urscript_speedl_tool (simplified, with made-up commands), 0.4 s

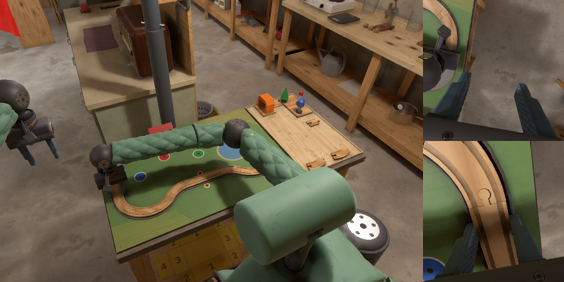R -398 937 711, 0 100 0, -91 0 -42, 39. L -502 601 587, 0 100 0, -91 0 -42, 54. Base. Camera 965, -1 68 73, 100 2 0

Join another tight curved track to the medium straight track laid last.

right: speedl(in_tool([0.001, 0.000, -0.002, 0.00, 0.00, 0.00]), a=5)
right: rq_move(131)
left: speedl(in_tool([0.000, 0.000, 0.000, 0.00, 0.00, 0.00]), a=5)
left: rq_move(129)
set_base([0.000, 0.000, 0.000])
